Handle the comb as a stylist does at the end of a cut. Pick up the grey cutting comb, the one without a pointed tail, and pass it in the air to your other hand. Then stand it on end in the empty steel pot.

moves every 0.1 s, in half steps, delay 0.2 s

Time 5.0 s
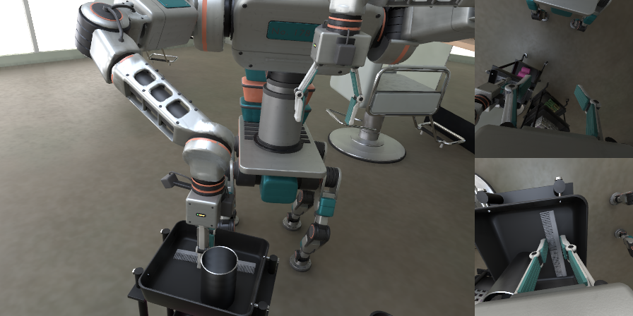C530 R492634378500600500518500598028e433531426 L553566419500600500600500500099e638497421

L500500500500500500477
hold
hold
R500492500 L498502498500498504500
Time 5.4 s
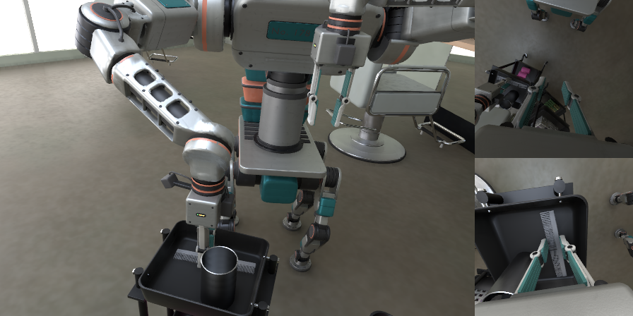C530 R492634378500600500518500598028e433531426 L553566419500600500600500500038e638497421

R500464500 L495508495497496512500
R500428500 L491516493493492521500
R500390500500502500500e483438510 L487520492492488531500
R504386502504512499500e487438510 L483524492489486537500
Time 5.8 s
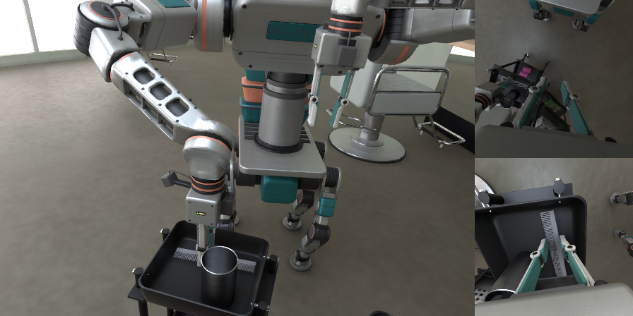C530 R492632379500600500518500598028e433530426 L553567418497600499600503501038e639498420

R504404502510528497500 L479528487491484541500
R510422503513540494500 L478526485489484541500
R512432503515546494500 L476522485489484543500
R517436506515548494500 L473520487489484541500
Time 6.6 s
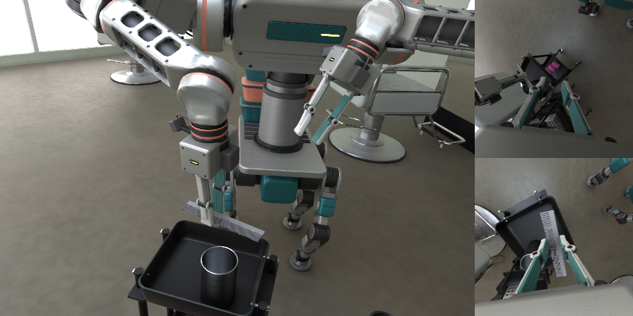C530 R496604380507599509551489585028e432513428 L546574414456588483587546514038e658519422

R539450511515548494500e504490499 L472514484489484543500e537604527
R545454512513548494500e504498499 L474514483489484541500e533606530
R549458514513548494500e502506496 L472512482489484543500e528606534
R553462515513548494500e502514496 L472512482489484543500e521610539
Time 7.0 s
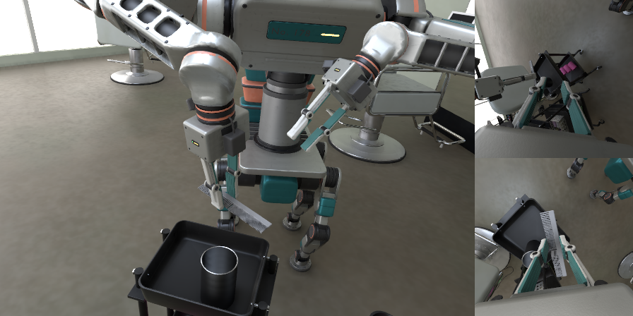C530 R501594381513598514572481567028e433508428 L541577412439574474572566518038e665535425

R554466517515548494500e501522494 L472512482489484543500e517614544
R559470515515548494500e503528492 L474512483489484541500
R561474516515548494500e503532492 L474510483487484541500
R557480515513544494500e501538492 L476508483487486539500
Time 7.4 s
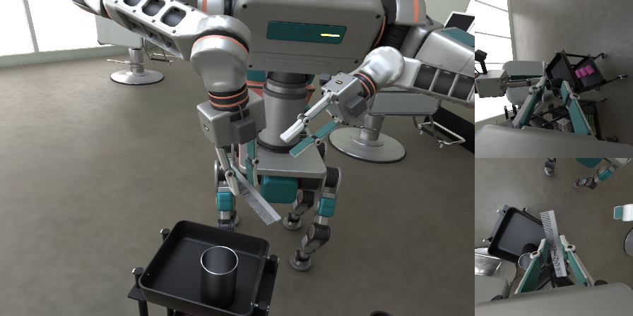C530 R510588384521596516587474543028e434510427 L537579409426556463553583520038e668552431

R547486512511536493500e499540494 L479508487490488533500
R531490508507524495500e499534496 L487506490493492523500
R518494504504514497500
hold
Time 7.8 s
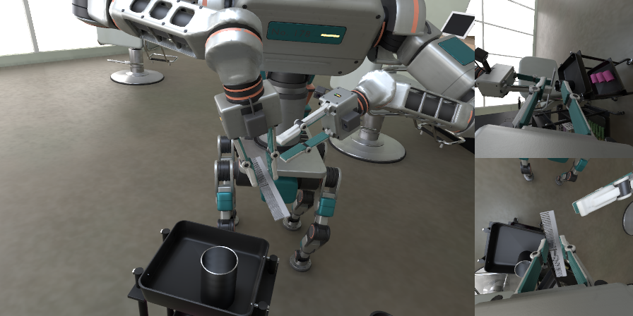C530 R519585386528594517593469519028e434515426 L533580406419538455533593518038e668570439

hold
R500504500500500500500
hold
L496502498
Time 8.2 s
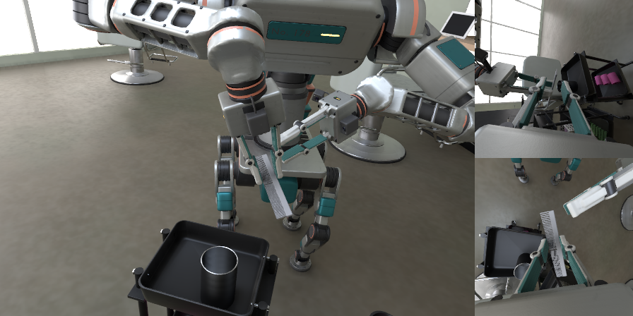C530 R521584386530594517593468514028e434518426 L532580406418534453530594517038e668574442

L479510489
L460520479
L445528471
R500500500 L441528469
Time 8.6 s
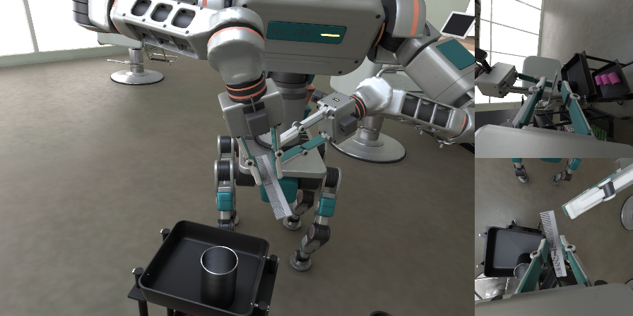C530 R521584386530594517594468515028e434518426 L531581405418534453530594517038e667575442

L451524474
L462518479
L477510487
hold
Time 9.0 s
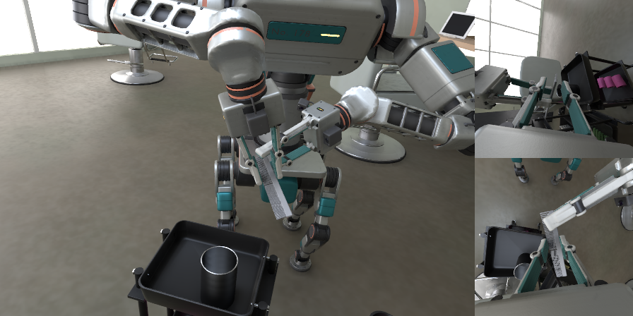C530 R521584386530594517594468515028e434518426 L522586400418534453530594517038e658578439

hold
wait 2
L500500500500498500462
hold
hold
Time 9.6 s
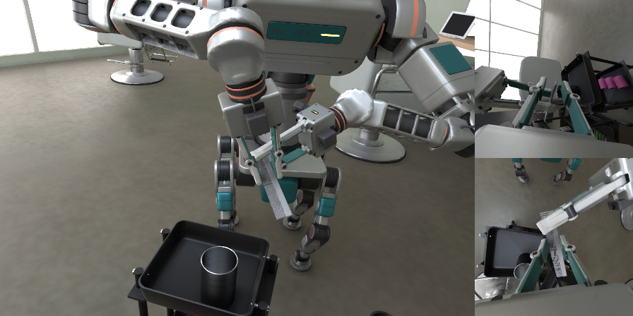C530 R521584386530594517593468515028e434518426 L520587399418534453530594517038e655579438

L502500500500500500500
hold
hold
hold
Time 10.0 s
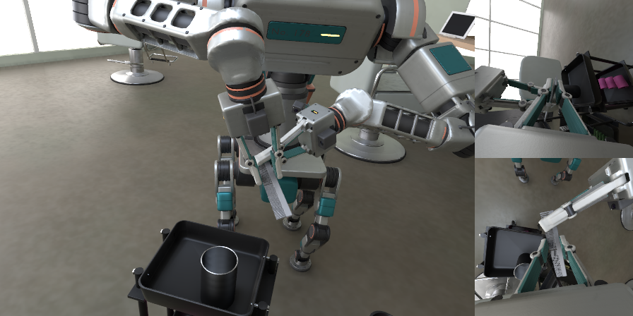C530 R521584386530594517593468515029e434518426 L520587399419534453530594517004e655580438

L500500500
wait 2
R500500500500500500540
R500500500500500500540
R500500500500500500540
R500500500500500500526
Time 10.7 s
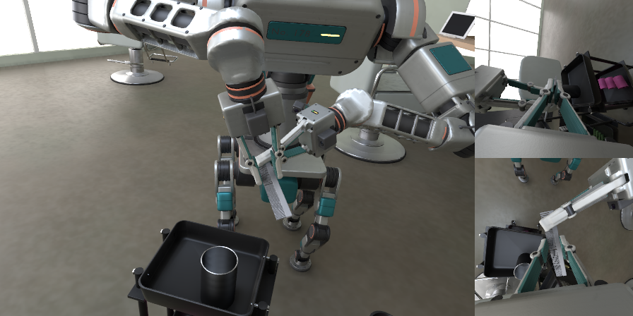C530 R521584386530594517593468514029e434518426 L520587399419534453530594517003e655580438

hold
hold
R494490499
R482470498
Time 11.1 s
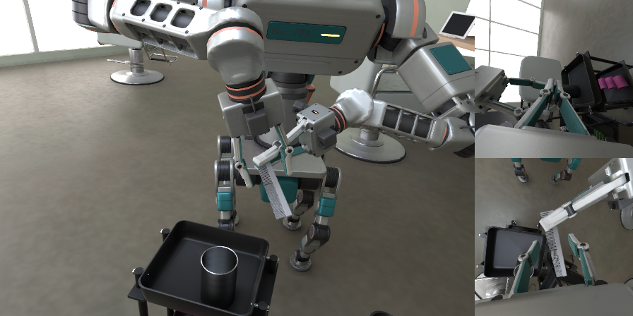C530 R521584386530594517593468514069e434518426 L520587399419534453530594517003e655580438

R458450497 L498496498504500502500e501490492
R431436502 L495488491513498506500
R406440507e442476541 L490480483523496509500
R392448513e433482550 L483472474535494512500
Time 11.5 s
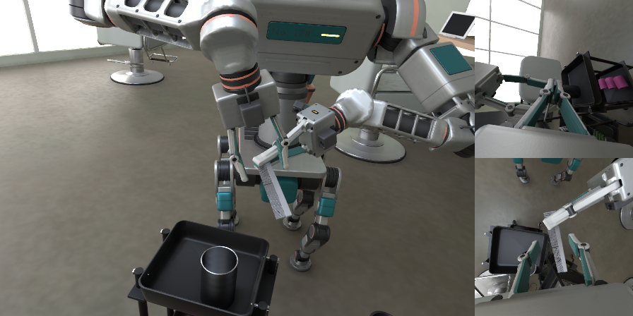C530 R517579386530594517594468514070e432516427 L520586399419534453529594518003e655580438

R385458518502498500500e428490558 L480468467541494513500
R380468521e430494560 L479468461544494516500
R378476523e432500562 L477468459544494516500
R378482525e433502566 L477472457544492516500
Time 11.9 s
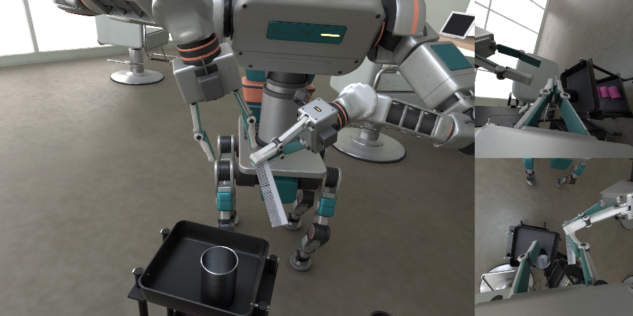C530 R499570388530594517593467515070e421512435 L517582394418537457522590537003e653576434

R378486525e437506567 L475474457544492516500
R378490525 L475476457544492516500
R388494524 L475478455542492517500
R407496521 L475480455544492518500
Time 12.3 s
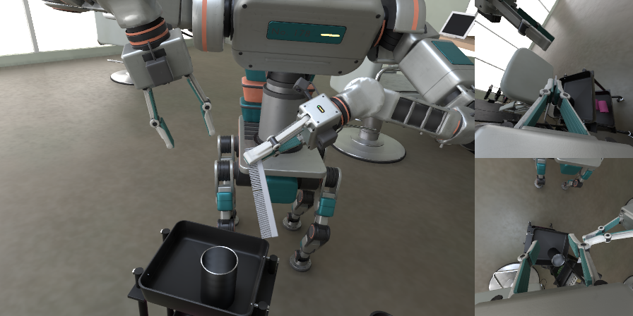C530 R479567392530594517593467515070e409512447 L513577387416540464512579560003e649570429

R436496516 L475480455544492518500
L475482455544492516500
L475482455542494515500
L476484453542492515500
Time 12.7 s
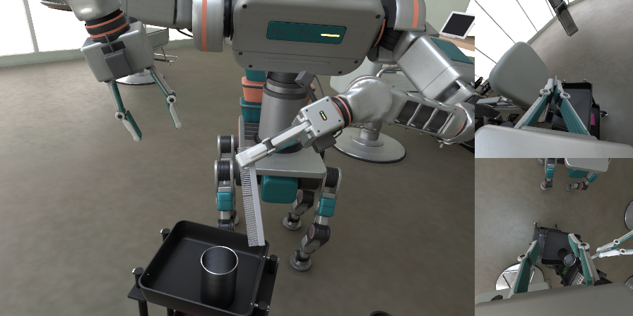C530 R464566395530594517593467515070e402513456 L509574380413540471502562578003e645566426

L474486452544492518500
R500500500 L474488452544492518500
L474492452544492518500
L474494452544492516500
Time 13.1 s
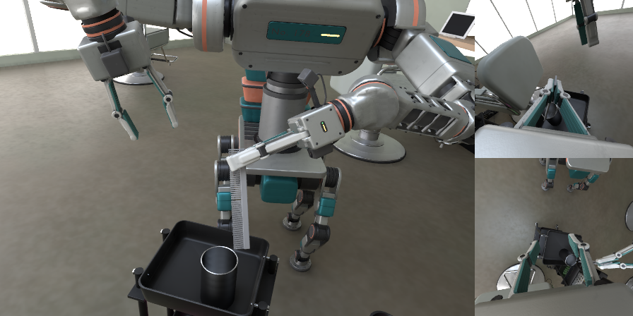C530 R463566396530594517593468515070e401513457 L505571372411539477494540591003e639563423

L475496457540492515500
L480498463533494512500
L487502474523496509500
L494502485
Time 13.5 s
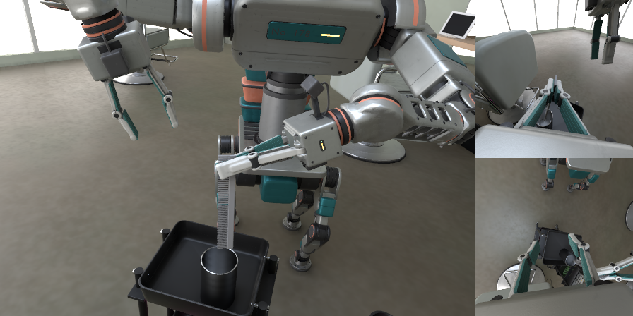C530 R463566396530594517593468515070e402513457 L500570364408535483488516598003e631562421

hold
hold
hold
hold
L500522500
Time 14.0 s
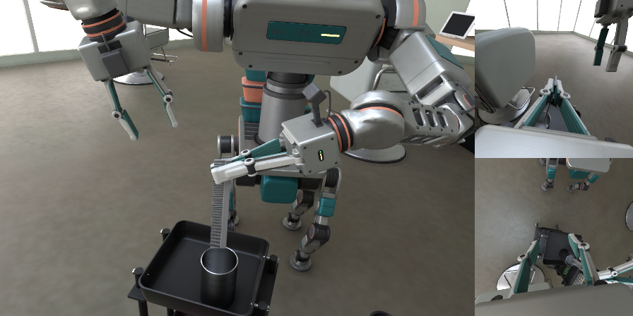C530 R463566396530594517593468515070e402513457 L499571362407534484486508599003e627563421

L500546500
L500576502
L500592502502498500500
L500600504
L500600504
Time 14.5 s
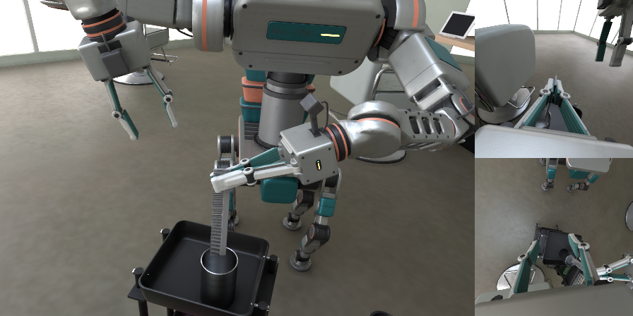C530 R463566396530594517593468515070e402513457 L499577362407534484486508599003e626566423

L500584504500500498500
L502564502
L500540502
L500526502
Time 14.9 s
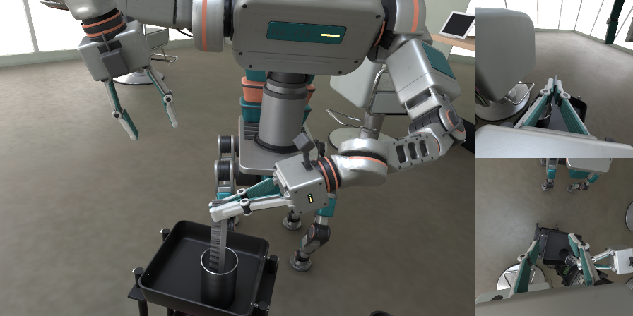C530 R463566396530594517593468515070e402513457 L499593363407534484485507599003e624575427

L500514502
hold
hold
L500504500500500500540
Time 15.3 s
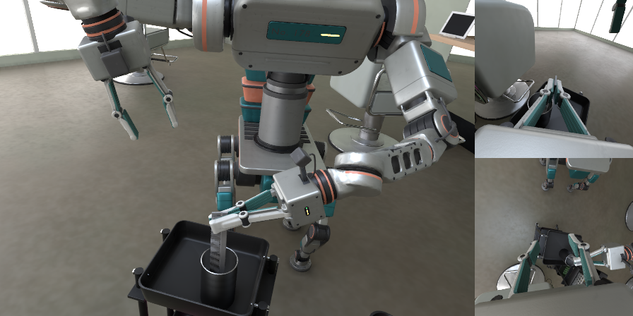C530 R463566396530594517593468515070e402513457 L499598363408535484486507599003e623577429

L500504500500500500540
L500504500500500500540
L500498500500500500540
L500496500500500500528
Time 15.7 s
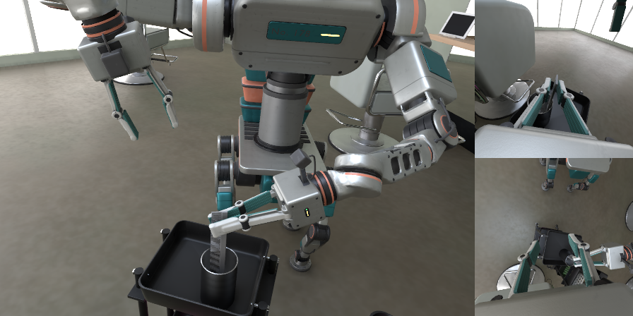C530 R463567396530594518593468515070e402513457 L499599363408535484486507599029e623578429

hold
hold
hold
L504498500e506494497
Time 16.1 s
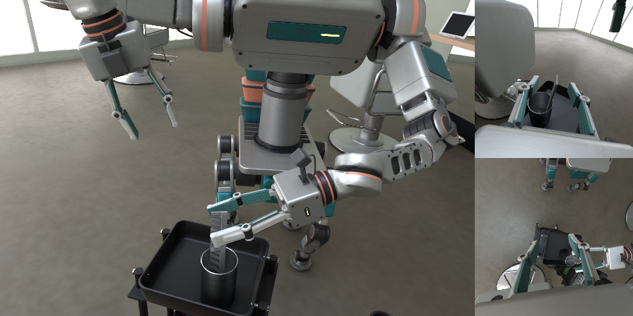C530 R463566396530594517593468515070e402513457 L499598363408535484486507599070e623578429

L522492505e529494497
L547482508
L575470513
L597458516
R500500500 L607452517
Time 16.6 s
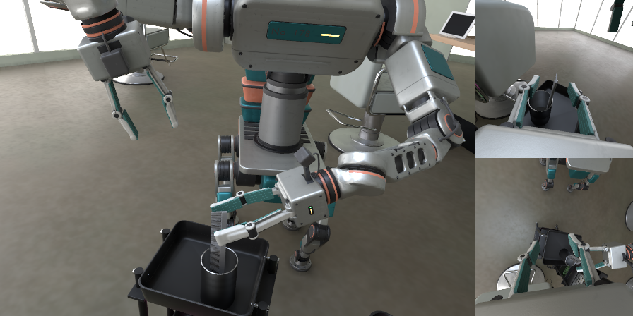C530 R463566396530594517593468515070e402513457 L502598364408535484485507599070e627577429

L608448520
L593454518
L573462513
L543476507
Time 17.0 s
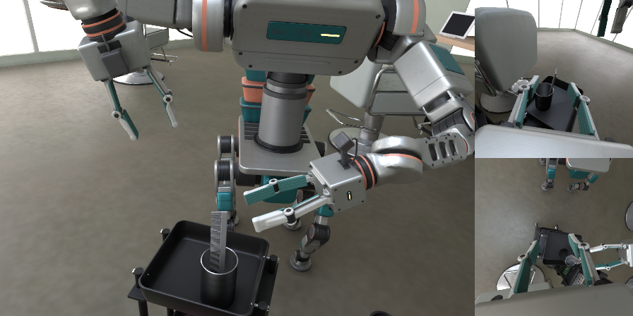C530 R463566396530594517593467515070e401513457 L518590366408535483485508599070e644575430

hold
hold
hold
hold
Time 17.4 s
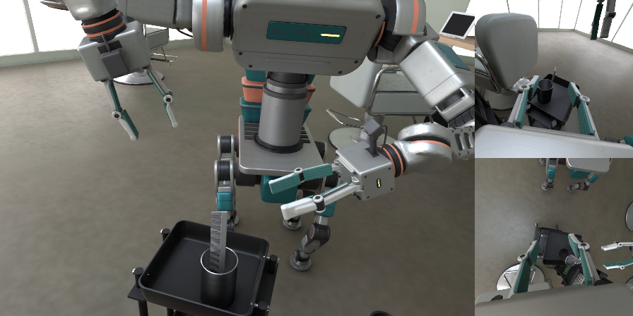C530 R463567396530594517593467515070e402513457 L528585368408535484485507599070e653573432

hold
hold
hold
hold
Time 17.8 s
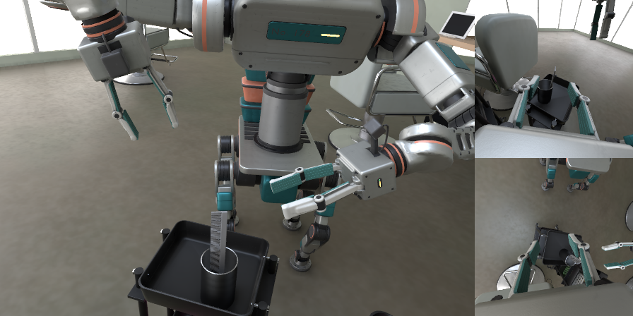C530 R463567396530594517593468515070e402513457 L528585368408535484486507599070e653573432

hold
hold
hold
hold
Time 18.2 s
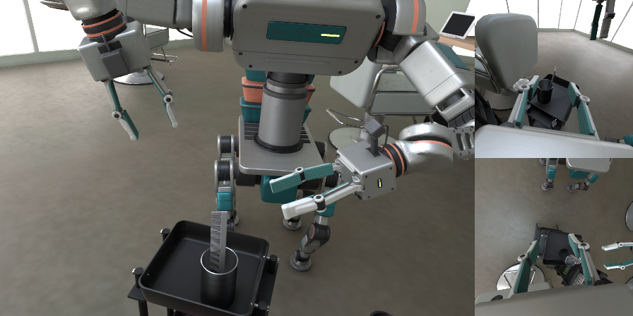C530 R463567396530594517593468515070e402513457 L528585368408535484486507599070e653573432

done
